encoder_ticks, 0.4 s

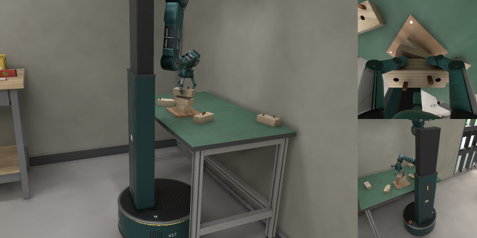R joints -40 -15 115 36 -84 116, 219 198 145, -2 -2 -100, 26 -96 1, 60, tips 0 -34 150, 28 16 150, -43 25 152. Torso joints 810. Base. Camera -498 -1733 598, 32 90 -30, 95 -32 3
1597,1879,3353,2457,1093,3369,60,0,-34,150,28,16,150,-43,25,152,810,0,0,2048

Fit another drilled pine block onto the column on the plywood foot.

1595,1878,3333,2458,1111,3357,46,0,-23,146,7,4,140,-6,3,139,810,0,0,2048
